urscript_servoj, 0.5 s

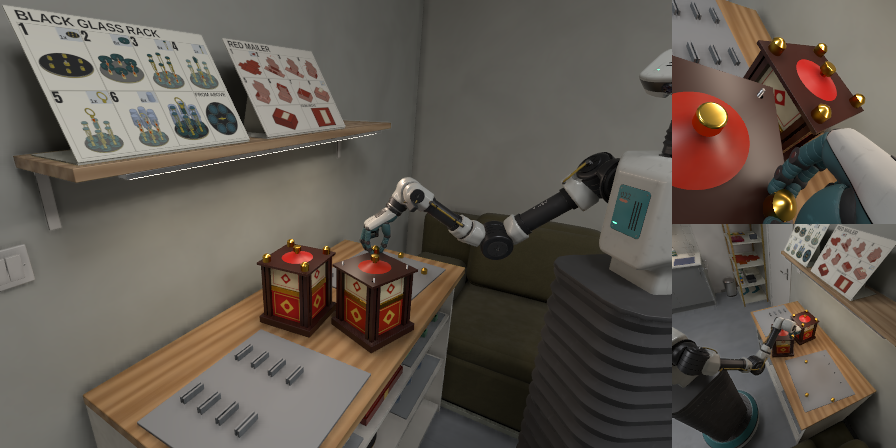R joints 37 20 87 22 -88 -3, 592 -353 237, 0 1 -100, 100 5 0, 17, tips 15 31 124, 24 62 126, 7 64 125, -10 40 59, -21 40 53. Torso joints 443. Base. Camera 790 782 724, -6 -94 -33, -100 6 0
servoj([0.6528, 0.3496, 1.5260, 0.3845, -1.5366, -0.0571])
rq_move(209)
set_thumb([0.015, 0.031, 0.124])
set_index([0.024, 0.062, 0.126])
set_middle([0.007, 0.064, 0.125])
set_ring([-0.010, 0.040, 0.059])
set_little([-0.021, 0.040, 0.053])
set_torso([0.443])
set_base([0.000, 0.000, 0.0000])

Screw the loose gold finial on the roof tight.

servoj([0.7475, 0.0822, 1.3015, -0.4659, -1.6502, 0.8553])
rq_move(248)
set_thumb([0.016, 0.043, 0.120])
set_index([0.022, 0.054, 0.123])
set_middle([0.006, 0.057, 0.123])
set_ring([-0.011, 0.042, 0.056])
set_little([-0.021, 0.041, 0.052])
